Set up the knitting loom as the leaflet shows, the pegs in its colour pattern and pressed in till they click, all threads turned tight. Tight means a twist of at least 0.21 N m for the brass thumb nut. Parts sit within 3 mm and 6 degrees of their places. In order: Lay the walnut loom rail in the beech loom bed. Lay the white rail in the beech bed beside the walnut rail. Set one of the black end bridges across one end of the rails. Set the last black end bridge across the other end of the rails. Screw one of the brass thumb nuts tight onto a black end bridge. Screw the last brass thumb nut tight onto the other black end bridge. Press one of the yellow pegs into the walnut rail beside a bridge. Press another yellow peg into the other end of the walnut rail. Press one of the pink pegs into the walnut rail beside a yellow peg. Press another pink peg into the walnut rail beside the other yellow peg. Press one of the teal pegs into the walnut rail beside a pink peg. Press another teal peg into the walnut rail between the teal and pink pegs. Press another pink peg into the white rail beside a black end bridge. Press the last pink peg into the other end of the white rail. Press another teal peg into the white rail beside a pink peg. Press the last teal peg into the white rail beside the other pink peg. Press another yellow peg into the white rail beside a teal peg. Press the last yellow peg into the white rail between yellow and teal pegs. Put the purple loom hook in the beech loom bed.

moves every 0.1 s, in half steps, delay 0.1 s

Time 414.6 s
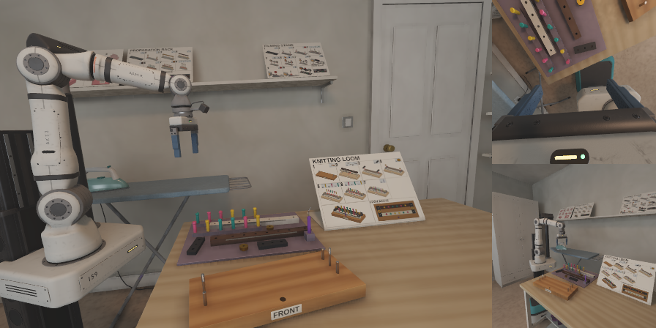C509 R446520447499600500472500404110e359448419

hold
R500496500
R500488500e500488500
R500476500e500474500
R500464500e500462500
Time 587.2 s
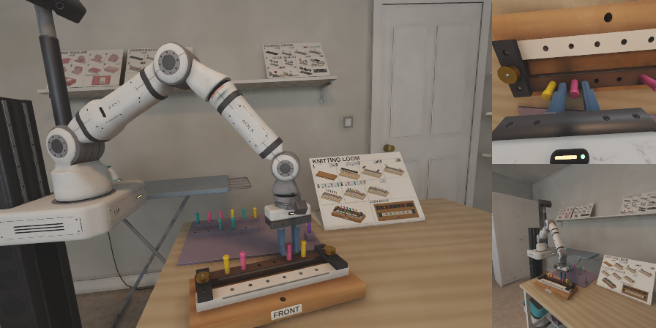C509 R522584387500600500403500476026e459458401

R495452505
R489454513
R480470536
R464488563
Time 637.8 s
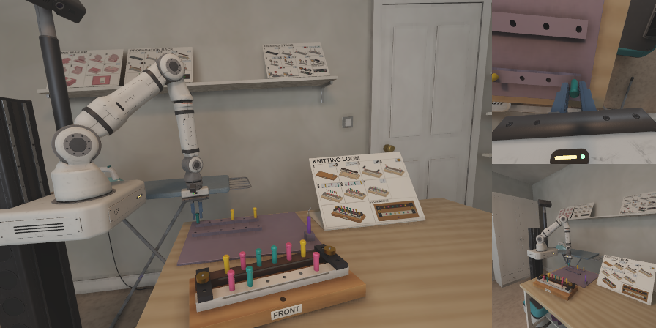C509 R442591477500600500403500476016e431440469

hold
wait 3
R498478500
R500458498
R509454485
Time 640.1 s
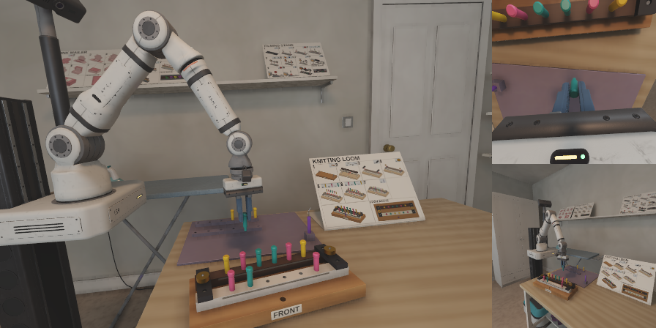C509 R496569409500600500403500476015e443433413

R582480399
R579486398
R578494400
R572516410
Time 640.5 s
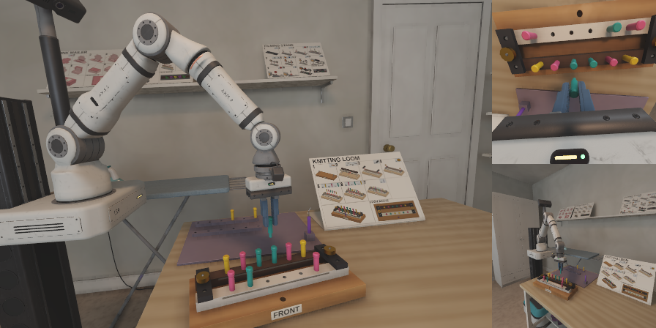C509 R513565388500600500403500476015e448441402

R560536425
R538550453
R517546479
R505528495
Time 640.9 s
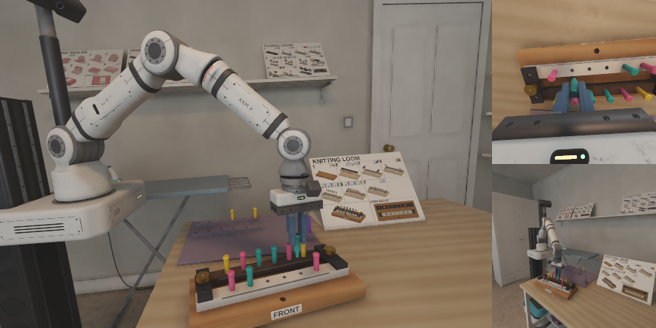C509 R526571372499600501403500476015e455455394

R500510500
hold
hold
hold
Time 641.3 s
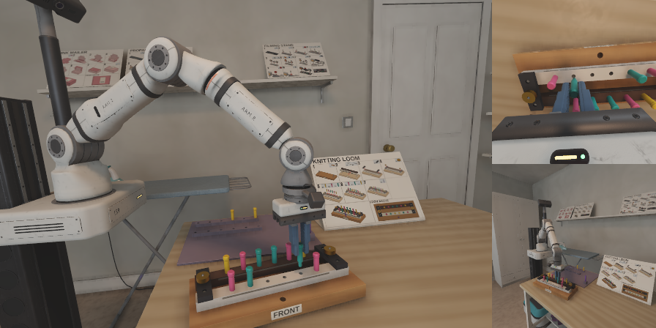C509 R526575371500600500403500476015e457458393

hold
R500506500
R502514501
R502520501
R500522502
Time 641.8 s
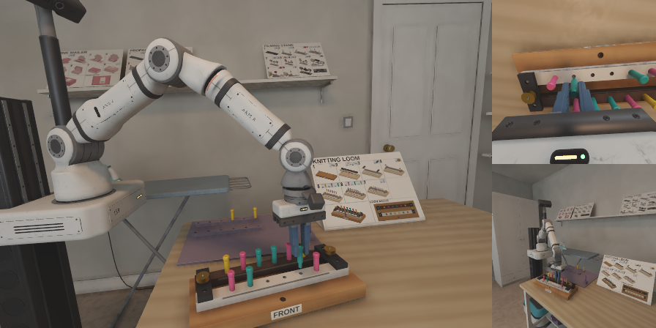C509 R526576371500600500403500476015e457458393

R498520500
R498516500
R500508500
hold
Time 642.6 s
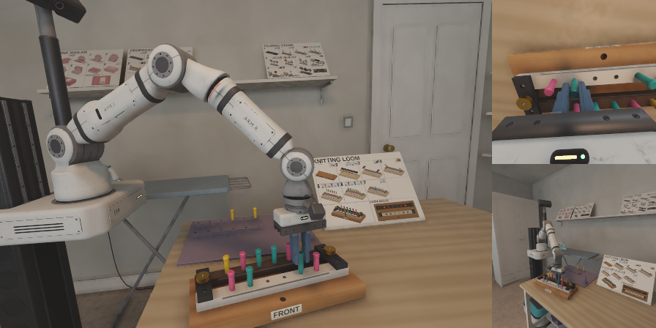C509 R526581371500600500403500476015e459462393

R500520500
R500520500
R500520500
R500516500
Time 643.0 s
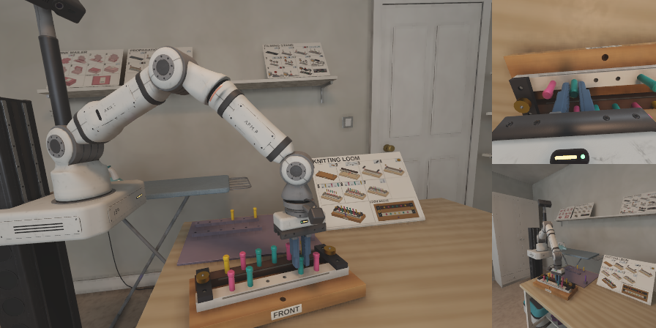C509 R526583371500600500403500476015e459463392

R500512500
R500506500
R500502500
R500500500
hold
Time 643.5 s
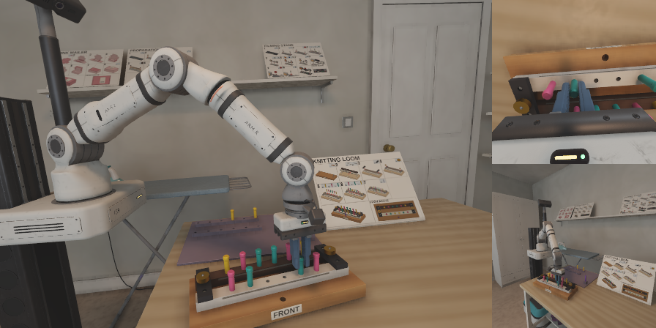C509 R526583371500600500403500476015e459463392

hold
R500500500500500500511
hold
hold
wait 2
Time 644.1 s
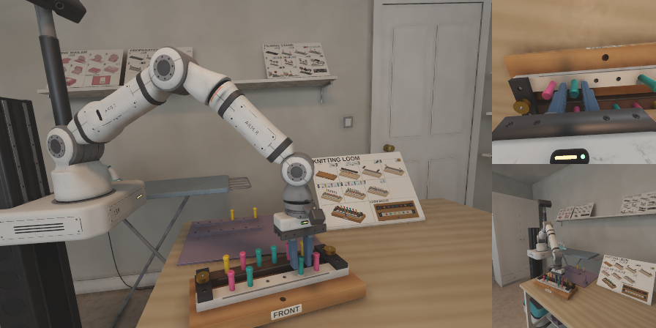C509 R526583371500600500403500476026e459463392

hold
R500486500
R500464500
R498450507
R494456518
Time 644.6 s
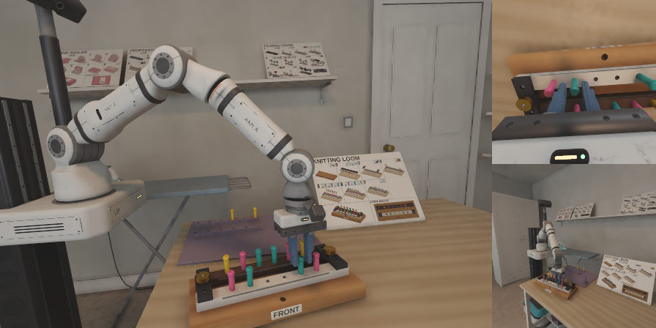C509 R527580371500600500403500476026e458461393

R490470544
R485488578
R477500607
R475504622
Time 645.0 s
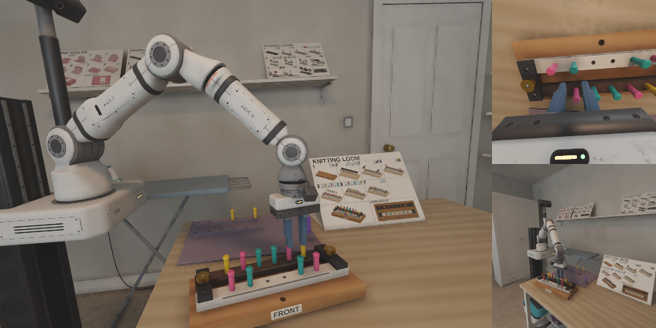C509 R525574380500600500403500476026e456454398

R474504628
R473506631
R473506631
R473506631
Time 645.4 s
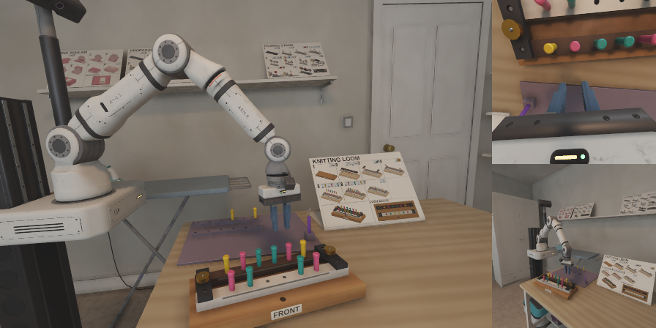C509 R519575407500600500403500476026e455448413

R473506631
R474504632
R473504631
R473506631
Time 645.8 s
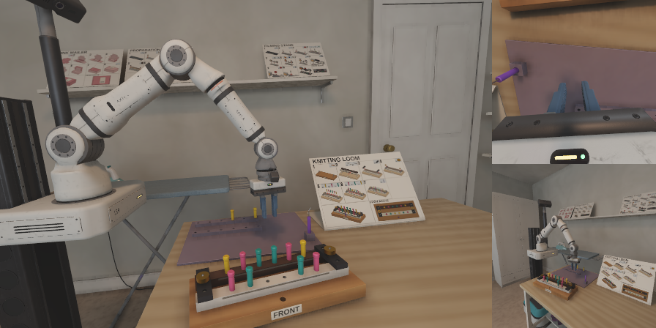C509 R514576434500600499403500476026e453446428

R473506631
R473506631
R474506626
R474510620
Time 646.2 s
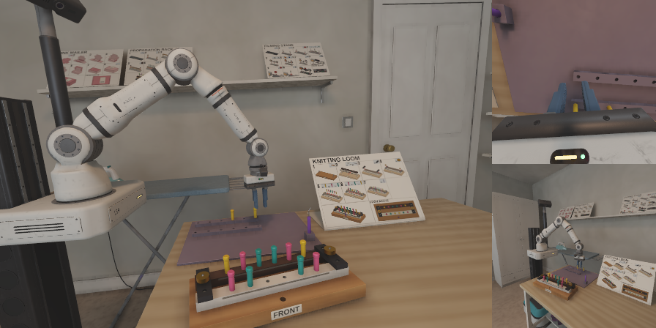C509 R508577461500600499403500476026e451447444

R479520596
R488530561
R495528528
R498516509
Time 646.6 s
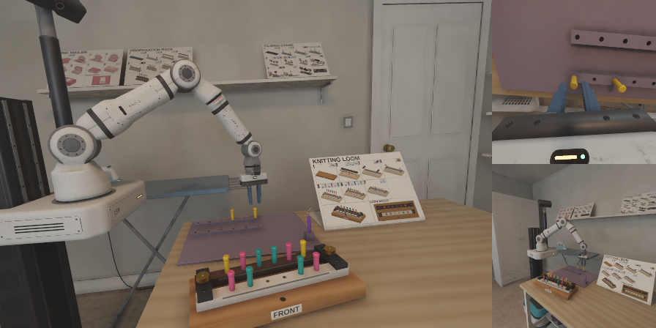C509 R504581481500600499403500476026e449452456

hold
hold
hold
hold
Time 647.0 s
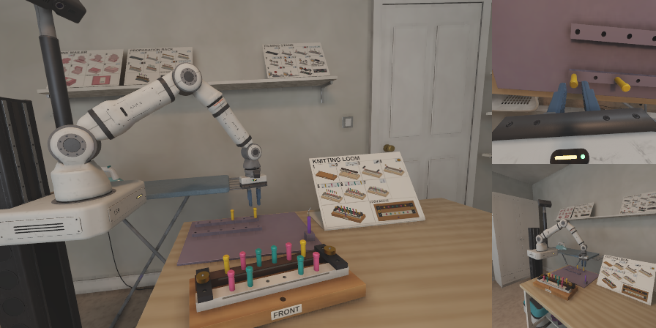C509 R504583482500600499403500476026e449453457

R500516502
R501534504
R499544504
R500538502
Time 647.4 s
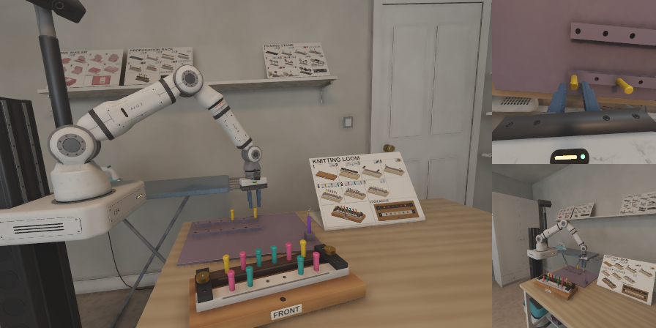C509 R504587483500600500403500476026e451456458

R500522500
hold
hold
R498500499500500500475
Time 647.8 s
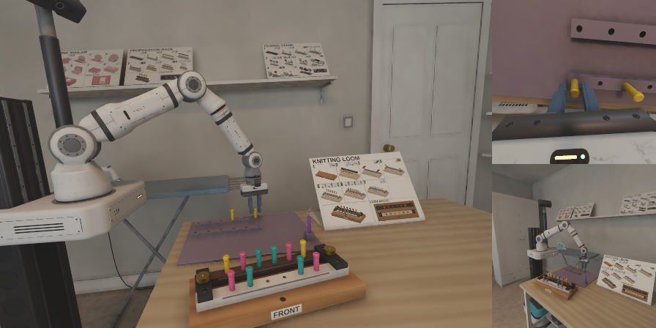C509 R504592483500600500403500476026e452459459

hold
hold
R500498500
hold
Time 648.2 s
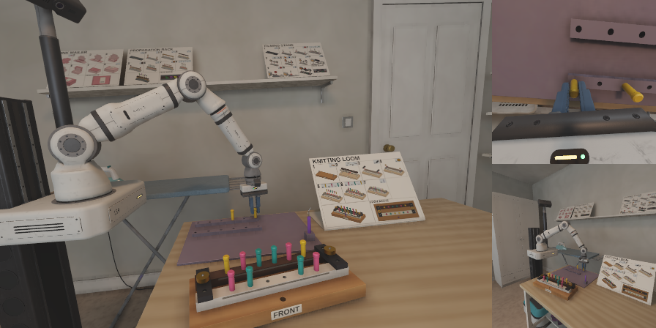C509 R504592483500600500403500476015e452459459

hold
hold
R500478498
R500456494
R500448469
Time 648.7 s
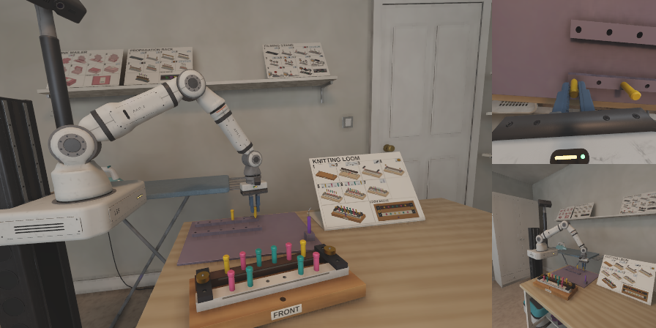C509 R504589483500600500403500476015e452458458

R500456436
R502466402
R503474380
R502478370
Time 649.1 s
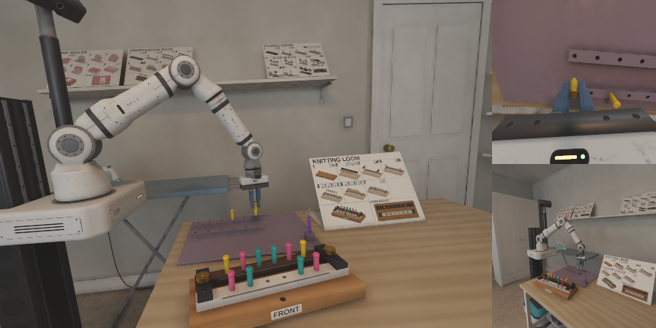C509 R504580468500600500403500476015e450449450

R502478368
R502476370
R502476370
R502476368
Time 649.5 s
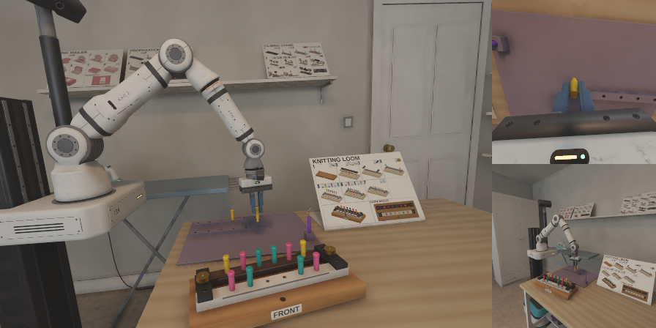C509 R505576440500600500403500476015e450443434

R502476368
R500476368
R502476370
R502476370
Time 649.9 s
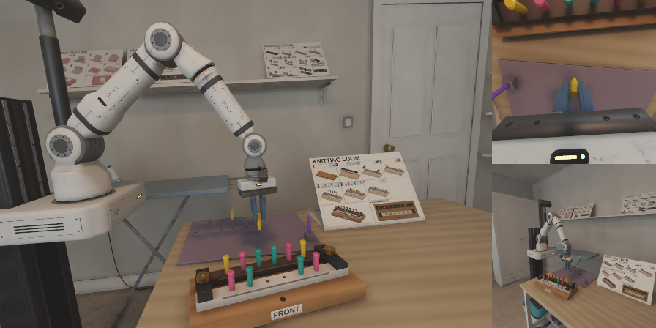C509 R505571413500600500403500476015e448439418

R502478368
R502480368
R502486370
R501506382
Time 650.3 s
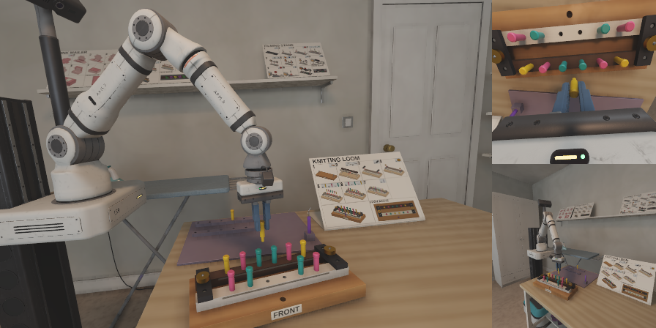C509 R505566385500600501403500476015e445438402

R501526399
R500542434
R500544469
R500528492
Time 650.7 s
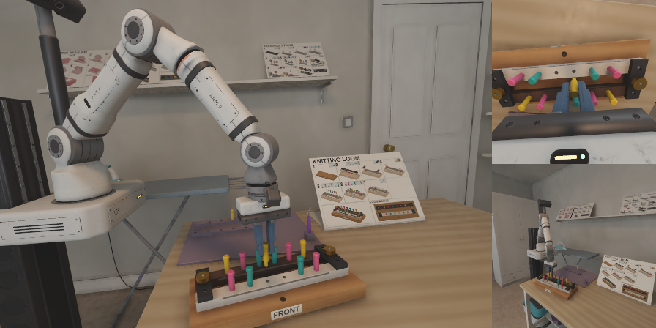C509 R505572367500600501403500476015e447444391

hold
hold
hold
R500508502
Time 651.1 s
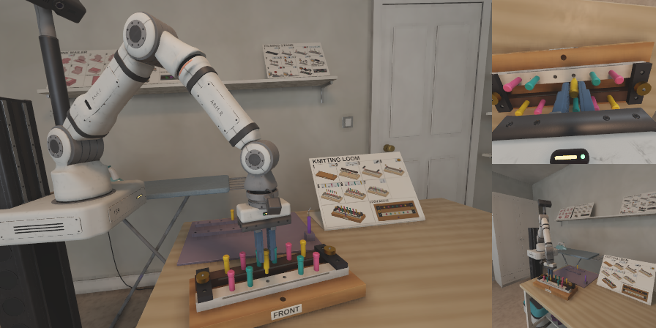C509 R506575367500600500403500476015e448446389

R502516500
R502520500
R502520500
R500520500
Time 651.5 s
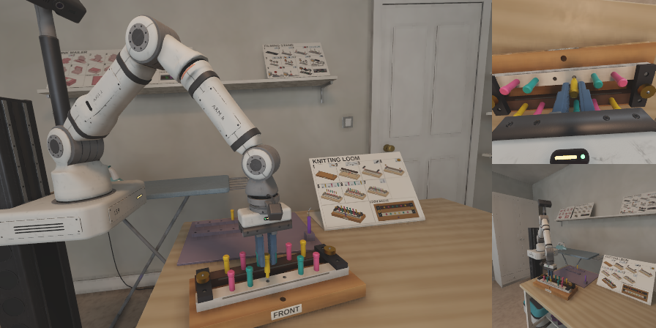C509 R506578367500600500403500476015e449448389

R500516500
R500508500
hold
hold
R500508500
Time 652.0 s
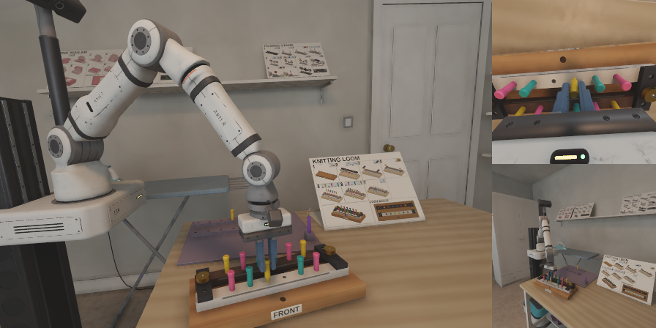C509 R506580367500600500403500476015e451450389

R500516500
R500520500
R500518500
R500520500
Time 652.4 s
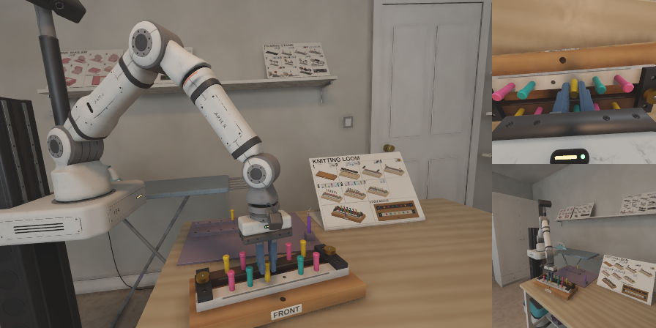C509 R506582367500600500403500476015e451451388

R500520500
hold
hold
R500508500
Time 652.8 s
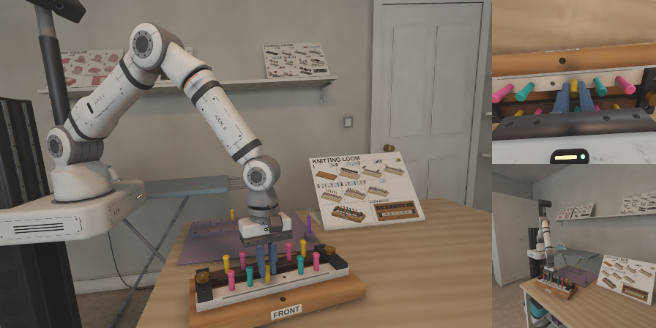C509 R506583366500600500403500476015e452452388

R500502500
R500500500
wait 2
R500500500500500500511
hold
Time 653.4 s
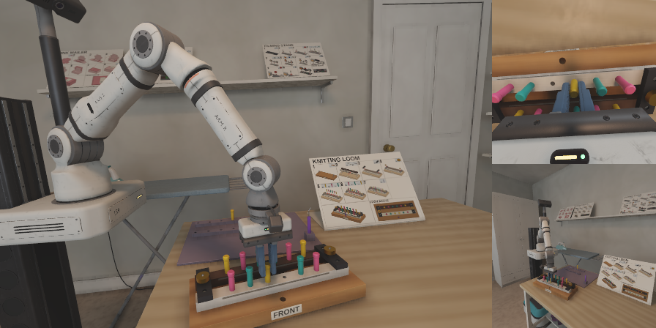C509 R506583366500600500403500476015e451452388

hold
hold
hold
hold
R500488500
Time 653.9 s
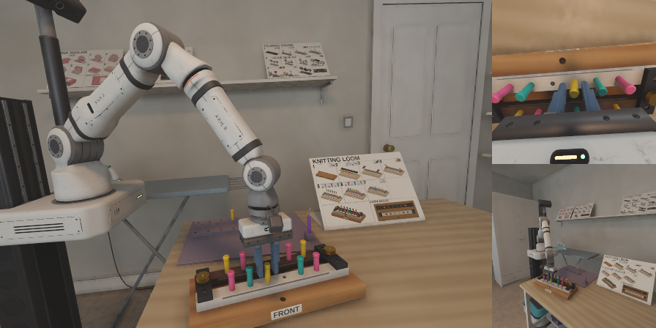C509 R506583367500600500403500476026e452452388

R498464500
R495450514
R490454535
R484472568
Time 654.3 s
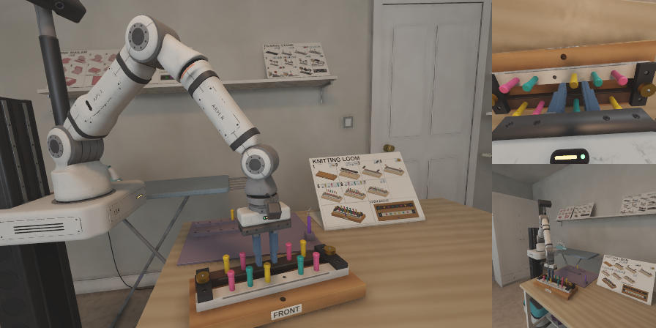C509 R505576368500600500403500476026e449447390

R479490598
R473502620
R468506628
R469506630
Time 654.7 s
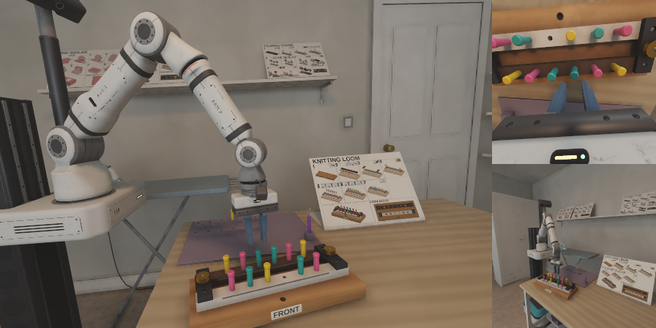C509 R501574389500600500403500476026e447441400

R469506630
R469506630
R469506630
R471504629
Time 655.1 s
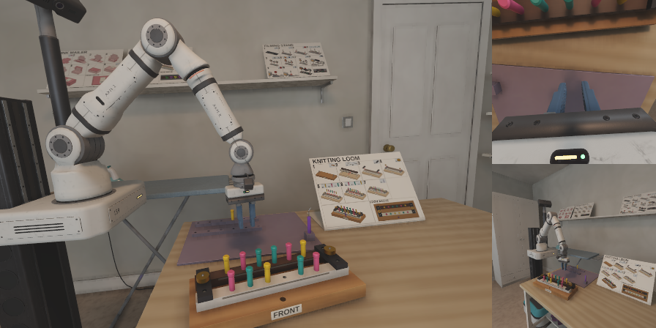C509 R494576416500600499403500476026e446437416

R469504630
R469506630
R469506630
R471506629
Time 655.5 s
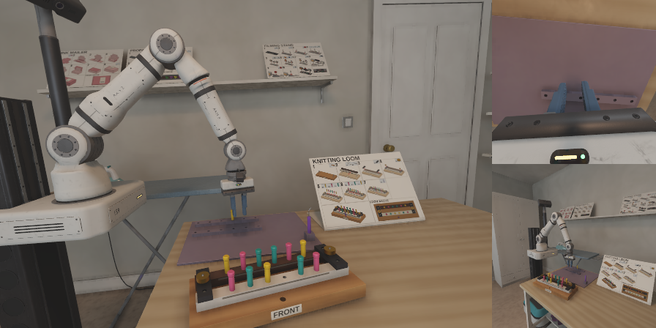C509 R488577443500600499403500476026e444436433

R471506629
R470508625
R470510619
R479518596
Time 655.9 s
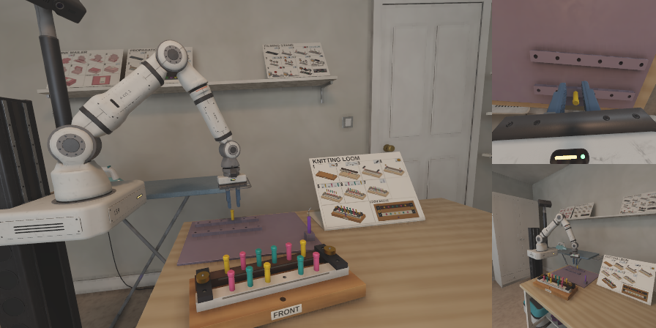C509 R482578470500600499403500476026e441437450

R487530561
R495530528
R498516509
R500502502502500500500
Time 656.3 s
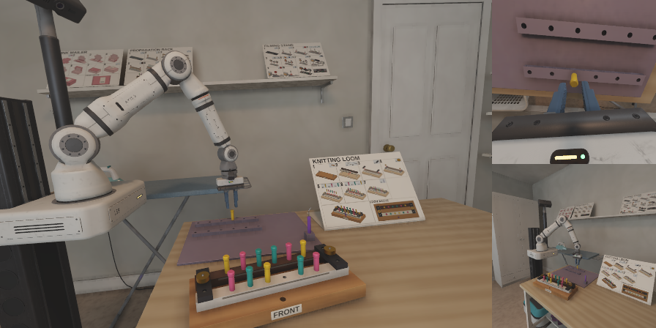C509 R479583481500600499403500476026e440442459

hold
hold
R500518498
R499534496
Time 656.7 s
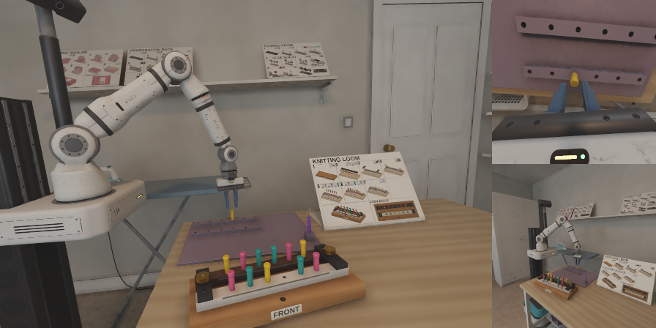C509 R479584481500600500403500476026e440443459

R499542496
R501534498
R500520500
R500508500
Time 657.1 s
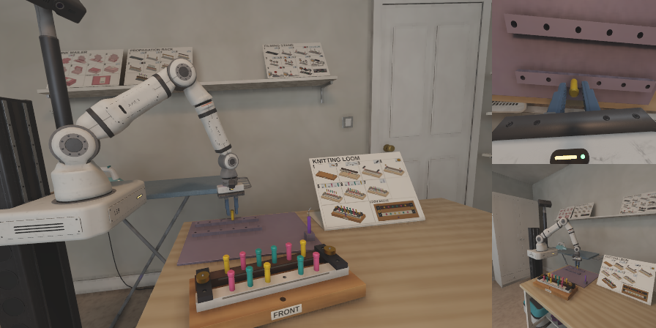C509 R479591481500600500403500476026e444448461

hold
R498500499500500500475
R500498500
R500498500
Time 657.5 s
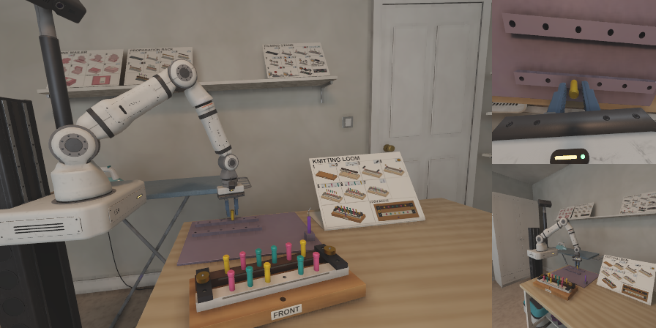C509 R479592481500600500403500476023e444449461

hold
hold
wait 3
R500476500
R501452496
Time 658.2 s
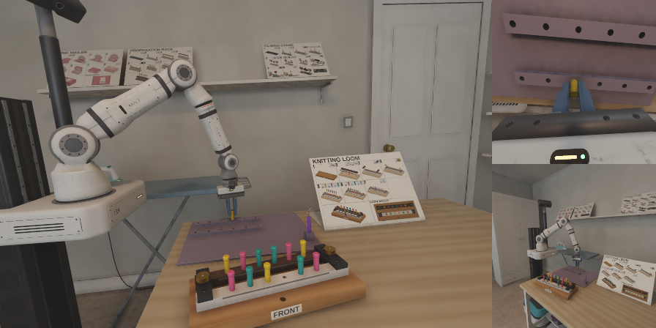C509 R479592481500600500403500476015e444449461

R508442473
R518448442
R530460408
R539470385
